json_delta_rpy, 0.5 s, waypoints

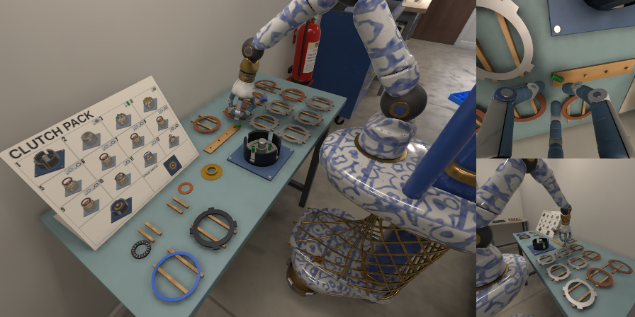R 559 113 55, 13 17 -98, 57 79 21, 33, tips 0 -28 147, 18 10 146, -21 12 147. Base. Camera 82 780 604, 42 -59 -69, -81 -58 0

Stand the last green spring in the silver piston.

{"arm": {"position": {"x": -12.3, "y": 0.2, "z": -6.5}, "rotation": {"roll": 0.4, "pitch": 0.2, "yaw": 1.1}, "grip": 0.22, "thumb": {"thumb_x": 0.0, "thumb_y": -0.1, "thumb_z": 0.0}, "index": {"index_x": -0.1, "index_y": -0.2, "index_z": 0.0}, "middle": {"middle_x": 2.1, "middle_y": -1.1, "middle_z": -0.4}}}
